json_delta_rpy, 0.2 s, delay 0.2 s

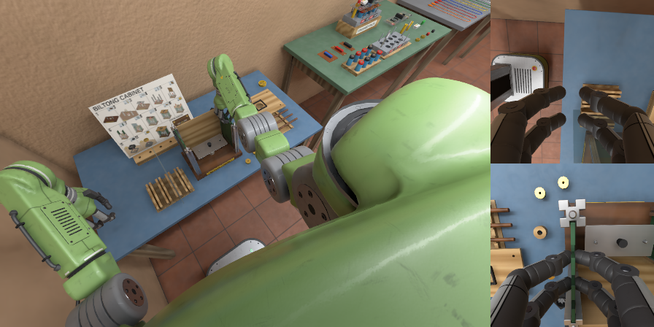R 643 -307 980, 0 0 -100, -2 100 0, 0, tips 18 -5 145, 18 8 145, -18 8 146, -18 -6 146. L 458 253 1055, 0 0 -100, 100 6 0, 15, tips 18 15 147, 18 -16 147, -18 -15 146, -18 15 146. Base. Camera 87 -36 1667, 39 -27 -88, -56 -83 0

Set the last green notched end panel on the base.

{"right": {"position": {"x": 0.0, "y": 0.3, "z": 0.4}, "grip": 0.03, "thumb": {"thumb_x": 0.0, "thumb_y": -3.0, "thumb_z": -0.3}, "index": {"index_x": 0.0, "index_y": 2.5, "index_z": -0.3}, "middle": {"middle_x": 0.0, "middle_y": 2.5, "middle_z": -0.3}, "ring": {"ring_x": 0.0, "ring_y": -2.5, "ring_z": -0.2}}}
